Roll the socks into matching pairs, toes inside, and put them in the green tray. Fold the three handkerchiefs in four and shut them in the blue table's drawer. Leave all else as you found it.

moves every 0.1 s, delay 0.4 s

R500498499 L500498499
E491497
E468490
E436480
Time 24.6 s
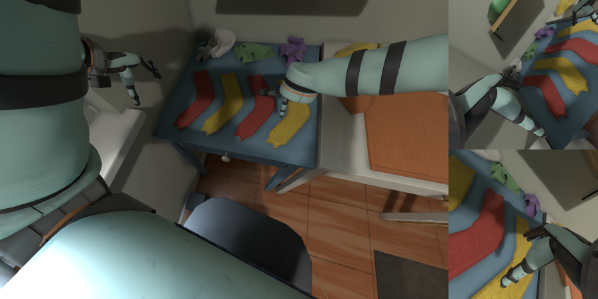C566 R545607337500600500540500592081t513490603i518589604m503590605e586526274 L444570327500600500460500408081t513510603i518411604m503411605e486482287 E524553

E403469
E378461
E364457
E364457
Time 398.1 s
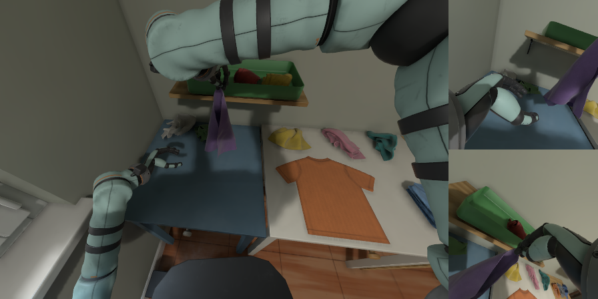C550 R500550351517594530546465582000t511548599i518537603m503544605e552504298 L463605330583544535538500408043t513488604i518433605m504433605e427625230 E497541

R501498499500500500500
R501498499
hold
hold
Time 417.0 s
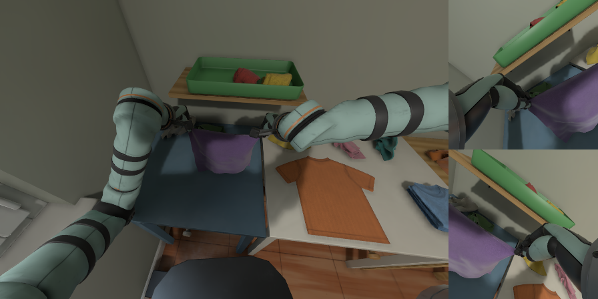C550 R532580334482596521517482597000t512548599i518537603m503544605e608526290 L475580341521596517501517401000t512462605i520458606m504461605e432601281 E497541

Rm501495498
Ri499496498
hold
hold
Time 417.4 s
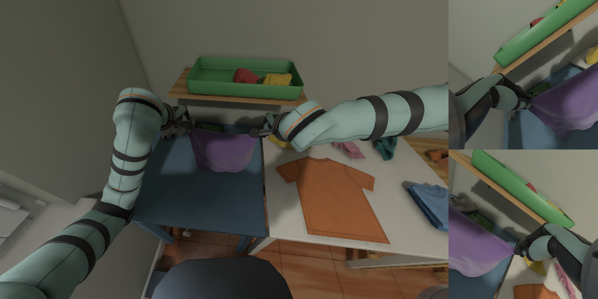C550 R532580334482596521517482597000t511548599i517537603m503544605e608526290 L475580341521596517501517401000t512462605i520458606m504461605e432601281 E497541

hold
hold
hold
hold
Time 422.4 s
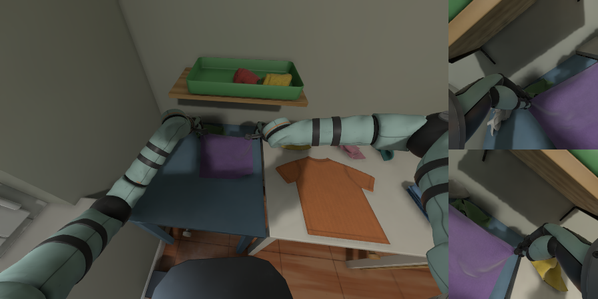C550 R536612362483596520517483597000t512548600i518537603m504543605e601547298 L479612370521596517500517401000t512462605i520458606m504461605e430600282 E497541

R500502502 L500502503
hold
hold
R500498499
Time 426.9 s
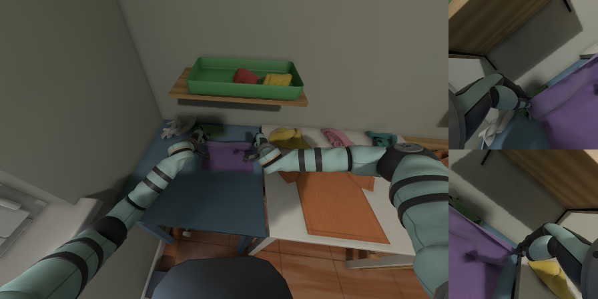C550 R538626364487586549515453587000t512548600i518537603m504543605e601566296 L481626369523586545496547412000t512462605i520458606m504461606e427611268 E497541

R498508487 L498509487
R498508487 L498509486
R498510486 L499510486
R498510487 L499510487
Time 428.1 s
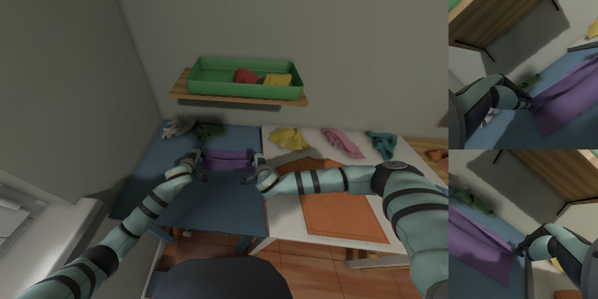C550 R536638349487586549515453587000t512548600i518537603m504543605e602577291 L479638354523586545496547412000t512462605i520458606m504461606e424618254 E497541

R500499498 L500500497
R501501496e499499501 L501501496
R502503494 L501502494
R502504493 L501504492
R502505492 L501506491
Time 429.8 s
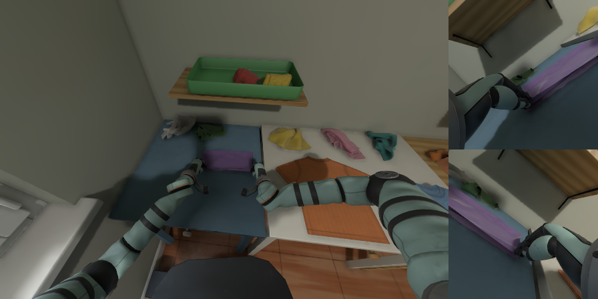C550 R537646344487586549515453587000t512548600i518537603m504543605e602582289 L480647348523586545496547412000t512462605i520458606m504461606e426621247 E497541

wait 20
Rt502501500i499497499m500496498 Lt502485495i497510496m500504498
Rt502495502i499501500m500499499 Lt501492497i497506497m500500498
Rt501487504i500507501m500502500 Lt501502499i498498499m500495499
Rt501484505i501510502m500503500 L499498499t501507500i498495500m500493500
Rt502481506i501511503m500503500 Lt502507499i499494500m500493500
Rt502478507i501513504 Lt502506499i499492499m500494501
Rt503475507i501515504
R500498499t503471508i501517505 Lt500501500i500498499m500499500
Rt504464508i500522505m500505501 Lt500502501i500498501m500498500
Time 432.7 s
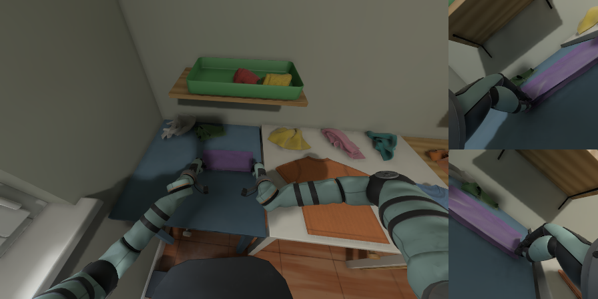C550 R537646344487586549515453587000t511548599i518538602m503545605e602582289 L480646348523586545496547412000t512467605i518456606m503455605e426621247 E497541

R500498499t505460508i500525505
R501497499t506455507i500529505m500506501 L499497499t500505500i500495500m500495500
R501496499t507450506i499534504m500508501 Lt500504500i500496500
R501496499t508450507i499536505m501507501 L498497499
R501495499t510445506i498542504m501509502 L497496499500501500500t500504500i500496500m500496500
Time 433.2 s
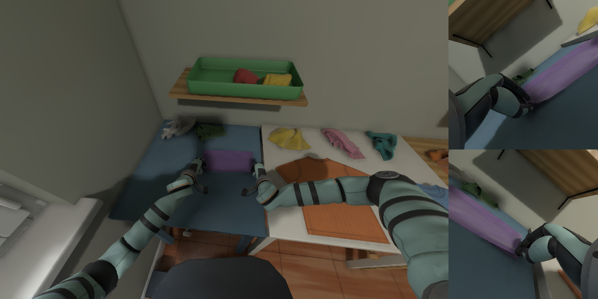C550 R537646344487586549515453587000t511547598i517538601m503546604e602582289 L480646348523586545496547412008t513471605i517450605m503451605e426621247 E497541

R503494497499500500500t509444507i498543505m500507502 L493494498499502500500t500504500i500496500m500496500e487495505
R507491493497499500500t510440506i498546504m500509502 L487493494497503500500t500504500m500496500e477492505
R509488490496497501500t516449501m501504500 L483492492495504500500t500503500i500497500m500497500
R511486490496497501500t500504499i502494500m501504500 L485491494495505501500t500503500i500497500m500497500
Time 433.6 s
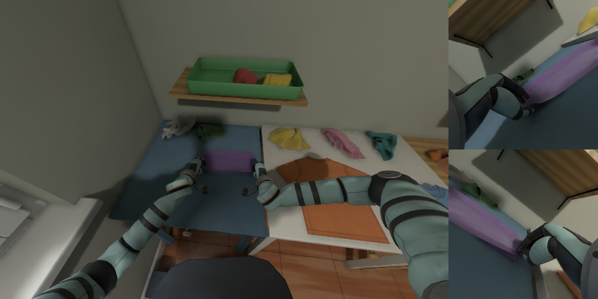C550 R537645344487586549515453587000t511547596i517539600m503549604e603581288 L479646348523586545496547412016t513475604i517446605m503446605e425621247 E497541

R511486491496498500500t494502501i502497501m501498500 L488490498496506501500t500504500i500496500m500496500
R497500501501500500500t492511502i502491501m500498499 L499499500500500500500
Rt496513501i500492500
Rt498517501i500489500
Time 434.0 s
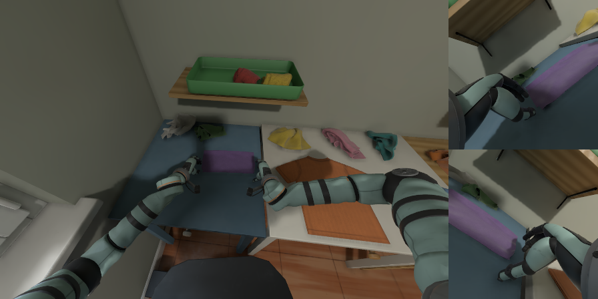C550 R541641340485589544513458590064t522493603i516581605m503557605e608575287 L474643345525589539491542410025t512479604i517442605m503442605e415617249 E497541

Rt499514500i500491500 L499498499
Rt500510499i500493500
Rt499489498i501498499m500506501
Rt499492499i501496500
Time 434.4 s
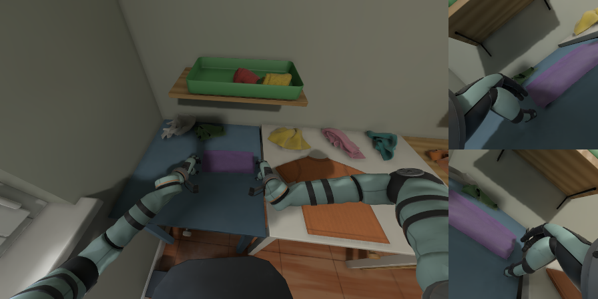C550 R541641341485588544513457589041t514509606i517569606m504555604e608576287 L474643346525589539491542410031t512482604i517439605m503439605e415617249 E497541

Rt499497499 Le514508493
Rt500506499i500498500 Le528515485
L500499499e534516483
Rt500507500 Le536513485
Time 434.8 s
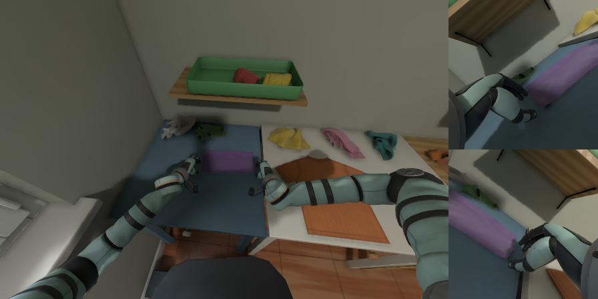C550 R541641340485588544513457590036t513512605i518563605m503558605e608576287 L473643345525589539491542410031t512482604i517439605m503439605e414617249 E497541

Rt500508499i500495499m500498499 Le537510486
Rt500501500i499500500m500500501 Le526506492
Rt500503500i500498500m500499500
Rt500499501i500502501m500501501
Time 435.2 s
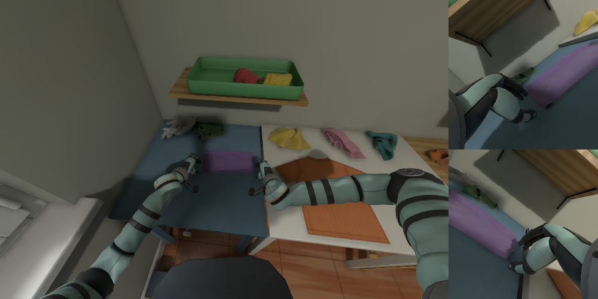C550 R541641340485588544513457590034t513515604i518561605m503561605e608576287 L474643345526589539491542410031t512482604i517439605m503439605e428623242 E497541

R500498499
hold
R500498499i500501500 L499498499t500504500i500497500m500497500
R499495499499498499500 L497496500500499500500t500507500i500494500m500494500
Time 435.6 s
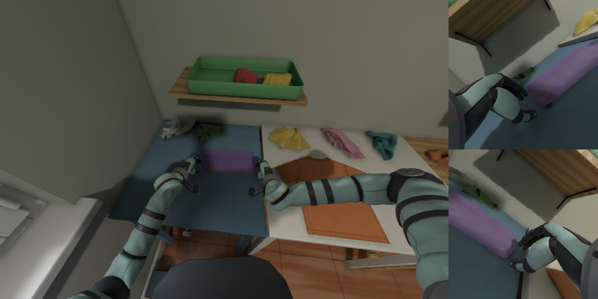C550 R541641340485588544513457590029t513518604i518559605m504560605e608576287 L474643345525589539491542410031t512482604i517439605m503439605e434625239 E497541

R498491500498496498500 L494493501500498501500t500503500i500497500m500497500e495498505
R498487501496493497500 L490490503499496502500t500503500i500497500m500497500e490496508
R497483502495490496500 L487487505499495503500t501500500i500501500m500501500e488496511
R496481503495487495500 L485485506499495503500e488495512
R496479503495486494500 L483483506498494503500t500498500i500501500m500501500e490495513
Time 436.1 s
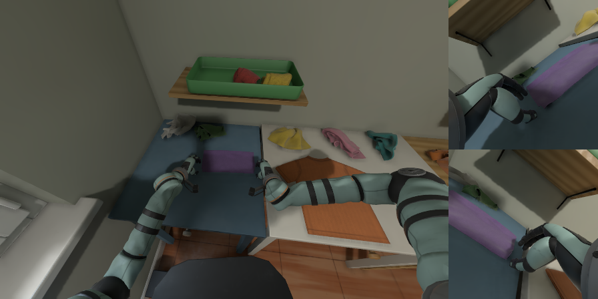C550 R541640340485589543510458590031t513518605i518561606m503561606e609574287 L473642346525589539492542410039t512486604i518435605m503435605e434624240 E497541

R495478503494485493500 L482481507498493504500t500493500i500503500m500501500e495495512
R494481503494484493500 L482482507499493504500t500499500i501500500e500497512
R494484503496484493500 L483482507499494503500t500496500i500503500m500502500e502497511
R494488503497484493500t500498500i500502500m500503500 L484484507499495503500t500502500i500501500m500501500
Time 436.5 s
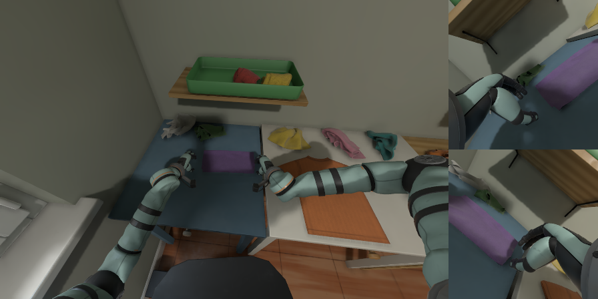C550 R540634341485592535495464593031t513518605i518561606m503561606e610565289 L468638348519590539496540409040t513487604i518435605m503435605e430623243 E497541

R492492504497485494500t500495500i500505500m500505500 L486486507499495503500t500501500i500501500
R490496504498485494500t500498500i500502500m500502500e487483510 L487488506500495503500i500499500
R487497505499485494500t500496500i500503500m500503500 L488487506500496503500
R484498506499485494500t500498500 L487487506500496502500
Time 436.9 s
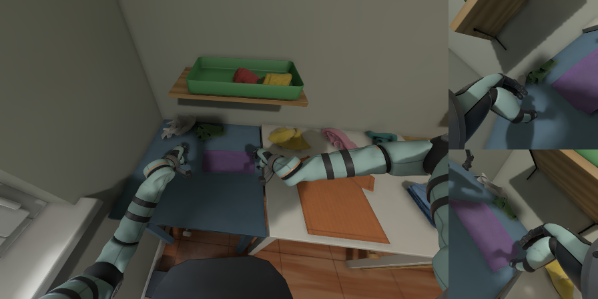C550 R537626343489596525467473590031t513518605i518561606m503561606e610549292 L459630352510592538504538407034t513483605i518437605m503436605e429621249 E497541

R480499506500485495500t500497500i500503500m500503500 L487487507500496502500
R477499507501485495500 L488487507500496502500
R475500508501484494500t500498500i500502500 L488488507500496502500
R473500508501484495500t500497500i500502500m500502500 L489489507500496502500
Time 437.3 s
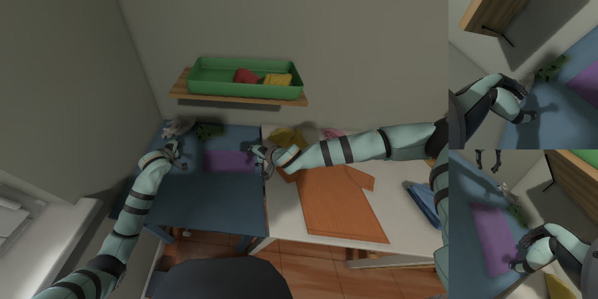C550 R533625345492598520447479582037t513515605i518564606m503564606e606544295 L454625354504593538508537408035t513484605i518437605m503437605e429620252 E497541

R472500508501485495500 L490489506500496502500
R473500508502485495500i500502500m500502500 L491489505500497502500
R473500507502486496500 L492491504500498501500
R473501507502487496500t500499500i500502500 L494493504500498501500
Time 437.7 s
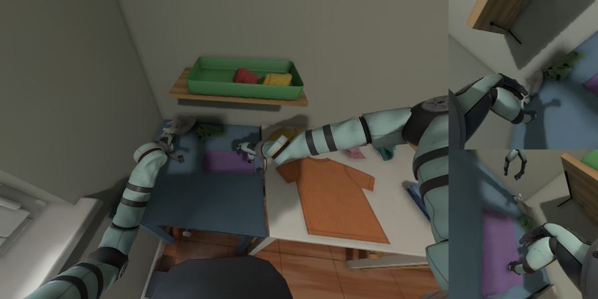C550 R522626349496598519425484565043t512512605i518567606m503567606e592539303 L447620358498593537513537408035t513484605i518437605m503437605e429618257 E497541

R474501506501487496500 L496494503500498501500
R476501506501488497500 L497496501
R477502505502490497500
R477505504502490497500
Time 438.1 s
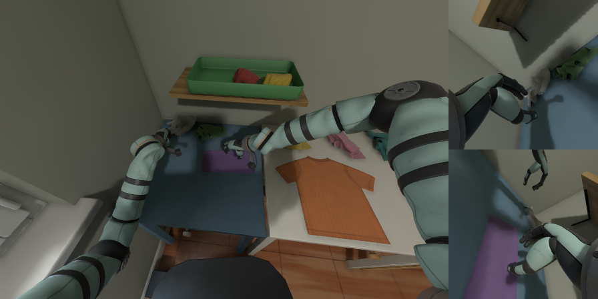C550 R510627353498598521412489546047t512510605i518569606m503569606e577536307 L444616361495593537516537409035t513484605i518437605m503437605e430617260 E497541

R476509504501490497500 L501498499
R475511505501490498500m500501500
R475513505502491498500
R478514504502492497500
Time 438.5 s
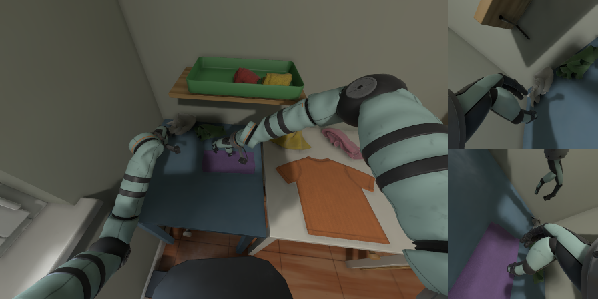C550 R499629356500597523405493529048t512509605i518570606m503569606e562536309 L443615362494593537517537409035t513484605i518437605m503437605e430616260 E497541

R481514503502493498500
R484514502502494498500
R489513501501496498500
R494511500501498498500e490519496
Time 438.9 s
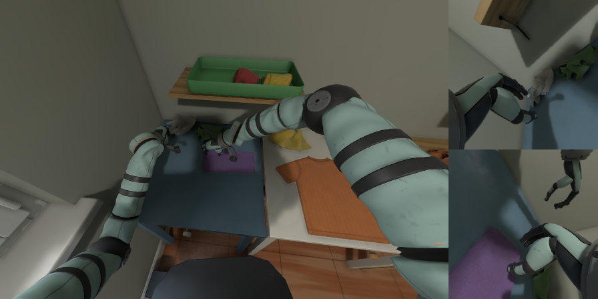C550 R488635358500597524401497515048t512509605i518570606m503570606e548544308 L443615362494593537517537409035t513484605i518437605m503437605e430616260 E497541

R498510499500500498500e494516497
R501509499500500497500e493514497
R501510498500500497500
R500508499501500498500
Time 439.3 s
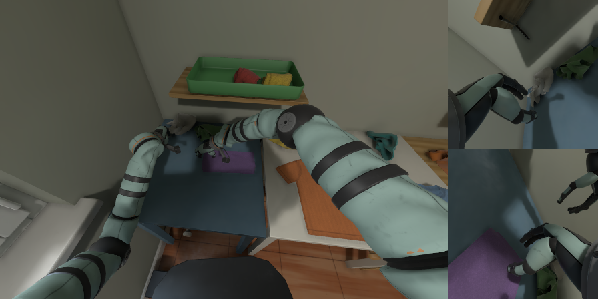C550 R482641360502597525400500507049t512509605i518570606m503570606e541552306 L443615362494593537517537409035t513484605i518437605m503437605e430616260 E497541

R500505498501500498500
R501503498
R502503499
hold
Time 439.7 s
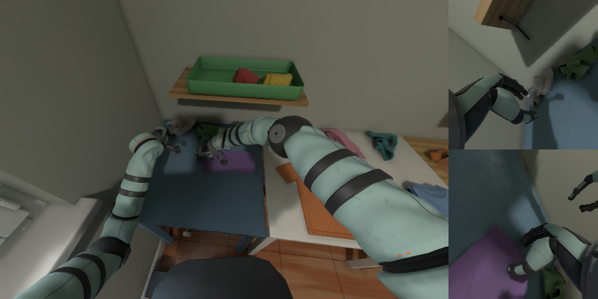C550 R482647360506597525400504506049t512509605i518570606m503570606e538557305 L443615362494593537517537409035t513484605i518437605m503437605e430616260 E497541

Ri501500500
hold
hold
hold
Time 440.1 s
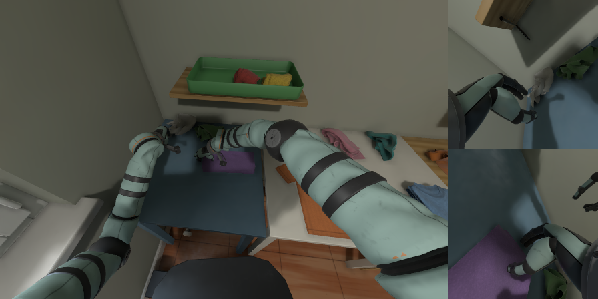C550 R481647360506596526400505506048t512509605i517570605m503570606e537557306 L443615362494593537517537409035t513484605i518437605m503437605e430616261 E497541

L501498500
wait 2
Rm500499499 L501499500
R502502499500500498500t501502499i500498500m500498499e500506499
R503502499t501507499i500495500m500497499
R504503499t501509499i500493500m500497500
R504502499500500498500t501512499i500489500m500495500
R505502499t500507500i500490500
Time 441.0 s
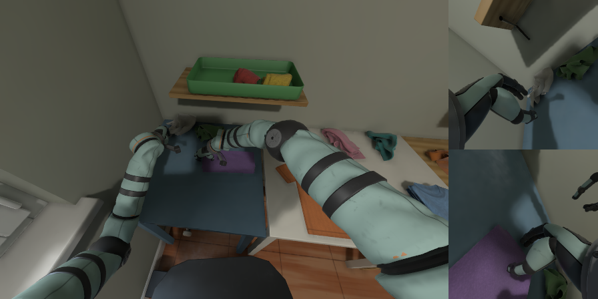C550 R481647360506596526400505506048t512509605i517570605m503569605e538558306 L443616362494593537517537409035t513484605i518437605m503437605e430616261 E497541

R505503499500500498500t500508499i501488499m500495500
Rt500504499m500495499e500505500
R505503499499500497500t500507498i501489498m500495499
Rt500503499i500492499
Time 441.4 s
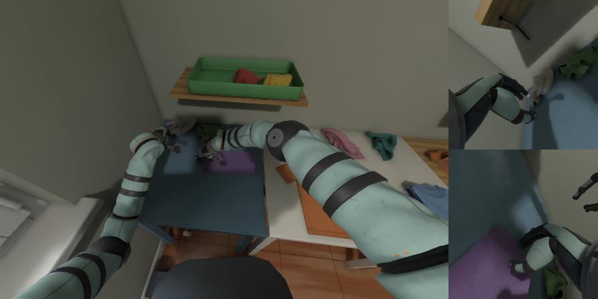C550 R482647360507596526400506506035t514519604i517567605m503565605e538557306 L443616362494593537517537409035t513484605i518437605m503437605e430616261 E497541

R504502498t500505499i500492499m500496500e501504499
Rt500501500i500496500e503504500
R504501498500500498500t500504500i501495500m500497500
Rt500501500m500498500
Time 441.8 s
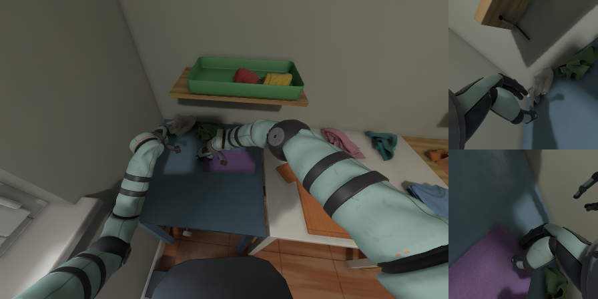C550 R483647360509596525400508506021t514526603i517559604m503559604e538557306 L443615362494593537517537409035t513484605i518437605m503437605e430616261 E497541

Rt500505499i500495500m500497500e502505499 L501498499
R503501499500500499500t500505499i500495500m500496500
Rt500505499i500495500
Rt500504499m500497499
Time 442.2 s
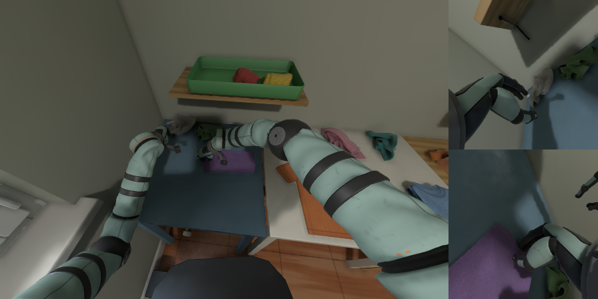C550 R483647360510596525401509506015t514528602i517554603m504556604e539557306 L443615362494593537517537409035t513484605i518437605m503437605e430616261 E497541

Rt500502500m500498500
Rt500499501i500500501
Rt499496502i500501501
Rt499496502i500502501m500500501
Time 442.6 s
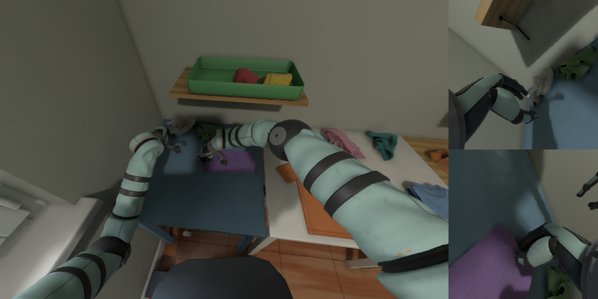C550 R484647360511596525401510506004t514533601i517548603m504552604e539557306 L443615362494593537517537409035t513484605i518437605m503437605e430616261 E497541

Rm500500501
Rt500498501
Rm500499500
Rt500498500
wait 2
Rt500498500i501503501m500501500e503506500
Ri501504501
Rt500504500i500501501m500499500
R501501498500500501500t501510498i500498500m500497499
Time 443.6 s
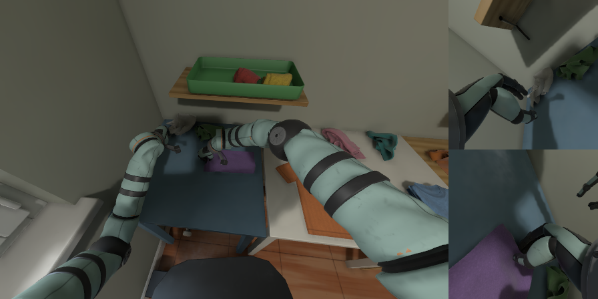C550 R484647360511596525401510506008t513529604i517548604m504550605e539557306 L443615362494593537517537409035t513484605i518437605m503437605e430616261 E497541

Rt501512497i500496499m500496499
Rt501510497i500496499m500496499
Rt501507497i500496499m500497499
Rm500497499
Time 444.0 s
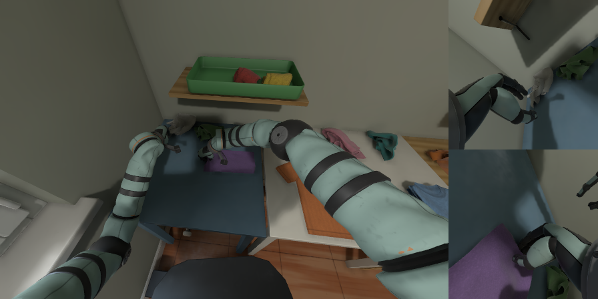C550 R484647360511596525401510506008t513529604i517547604m504550605e540558306 L443615362494593537517537409035t513484605i518437605m503437605e430616261 E497541

Rt501508497i500495499m500497499
hold
hold
Rm500497499
hold
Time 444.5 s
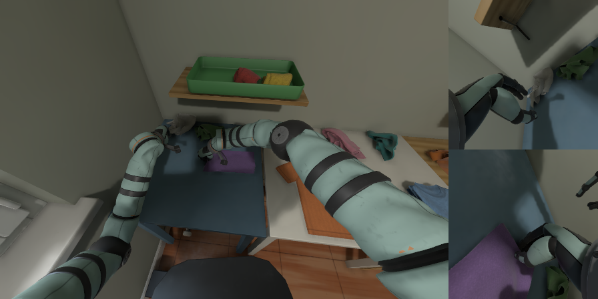C550 R484647360510596525401509507000t513534603i518546604m503546604e541558306 L443615362494593537517537409035t513484605i518437605m503437605e430616261 E497541

hold
R503498498500500502500
R505493498500500504500t501509497
R506487498500500505500
R506483498499500505500t500505499i500497499m500499500
R507483497499500505500t500504499i500498499
R508484498499500505500t500503499
R509485499499500505500
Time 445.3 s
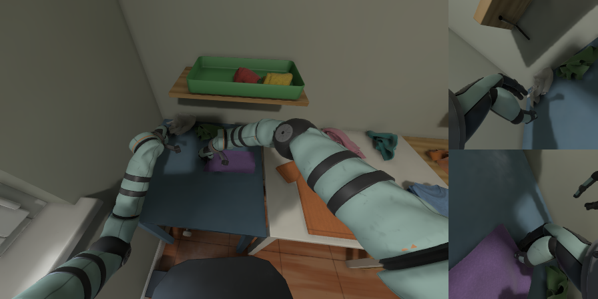C550 R485646359507597525400505507000t513534603i518546604m503546604e545555307 L443615362494593537517537409035t513484605i518437605m503437605e430616260 E497541

R510485498498500504500
R511485498498500504500
R510487499499499504500
R508490499
